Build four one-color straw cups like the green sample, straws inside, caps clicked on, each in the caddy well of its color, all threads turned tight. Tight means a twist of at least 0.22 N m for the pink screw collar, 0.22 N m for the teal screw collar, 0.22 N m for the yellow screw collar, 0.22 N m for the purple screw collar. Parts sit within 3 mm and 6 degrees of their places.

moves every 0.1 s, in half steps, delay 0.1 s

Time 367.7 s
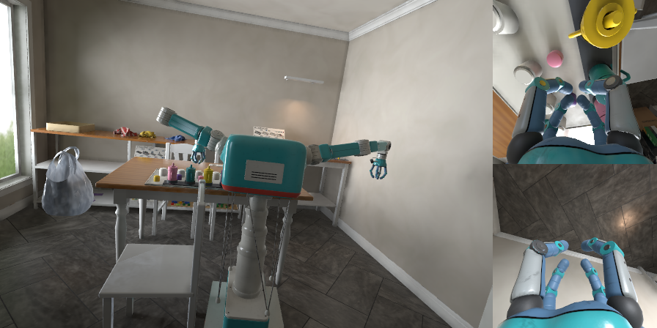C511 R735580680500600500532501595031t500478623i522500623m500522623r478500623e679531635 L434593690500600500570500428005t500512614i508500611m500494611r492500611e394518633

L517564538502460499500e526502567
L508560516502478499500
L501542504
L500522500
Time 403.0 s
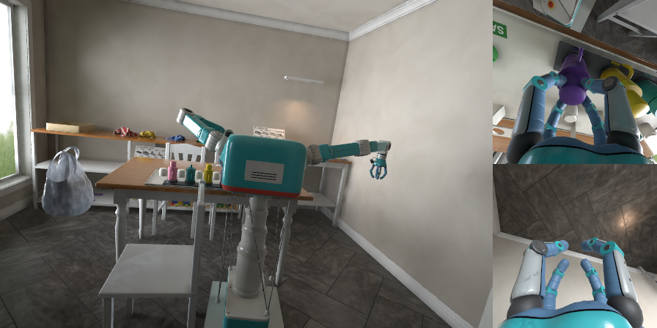C511 R735580680500600500532501595031t500478623i522500623m500522623r478500623e678531636 L481591679500600500470500404031t500520622i525500622m500476622r480500621e412517665

hold
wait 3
L499502498
L499508498
L499510498
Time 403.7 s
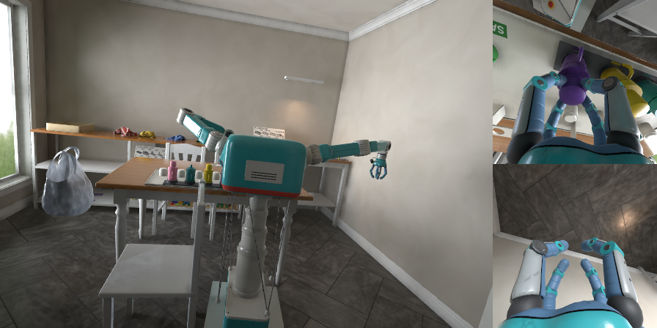C511 R735580680500600499532501595031t500478623i522500623m500522623r478500623e678531636 L481591679500600500470500404031t500520622i525500622m500476622r480500621e412517666

L500508500
hold
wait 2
L499502498t500484492i475500488m500524488r523500488
Lt500499500i499500500m500501500r501500500
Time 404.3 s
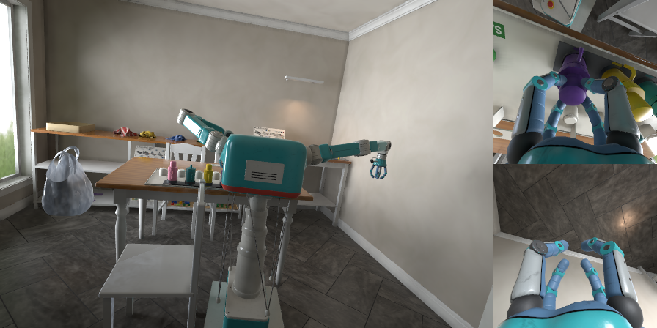C511 R735580680500600500532501595031t500478623i522500623m500522623r478500623e678531636 L481592679500600500470500404031t500520622i525500622m500476622r480500621e412518666

Lt500501500i501500500m500499500r499500500
Lt500502500i502500500m500498500r498500500
Lt500503500i503500500m500497500r498500500
Lt500508500i507500500m500492500r490500500
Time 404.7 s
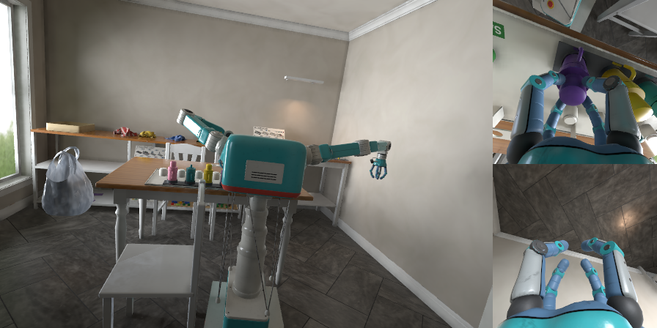C511 R735580680500600499532501595031t500478623i522500623m500522623r478500623e678531636 L481593679500600500470500404036t500523622i528500623m500474623r477500622e412518666

Lt500511500i509500500m500492500r488500500
Lt500508500i505500500m500494500
Lr495500500
Lt500501501i499500500r498500501
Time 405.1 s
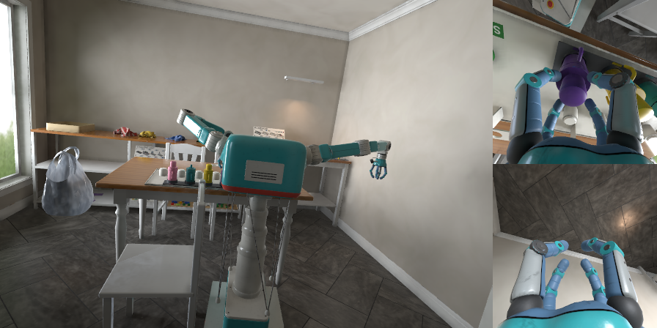C511 R735580680500600499532501595031t500478623i522500623m500522623r478500623e678531636 L481593679500600500470500404054t500533622i535500623m500466623r467500622e412518666

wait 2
L500480500
L498458501500498500500
L483438505500488500500
L462430513500474500500
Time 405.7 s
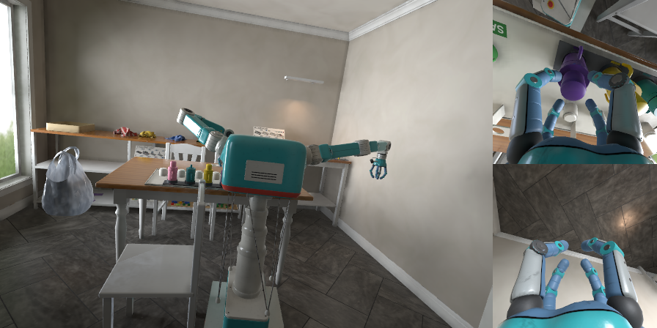C511 R735580680500600499532501595031t500478623i522500623m500522623r478500623e678531636 L480589680500600500471500404055t500534623i534500623m500466623r466500623e412516665

L433458526500454500500e458490437
L405494537500434500500e452508431
L392514542500426500500e452520433
L391518540500424500500e462520440
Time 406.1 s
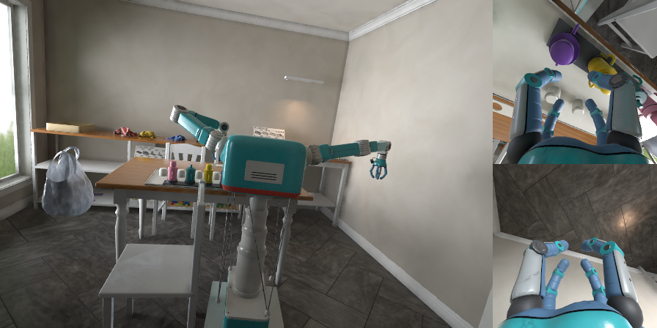C511 R735580680500600499532501595031t500478623i522500623m500522623r478500623e678531636 L466580685500600500504500400055t500534623i534500623m500466623r466500623e403515652

L394518541500424500500
L394518541501424502500
L392518542501424502500
L392516542500426500500
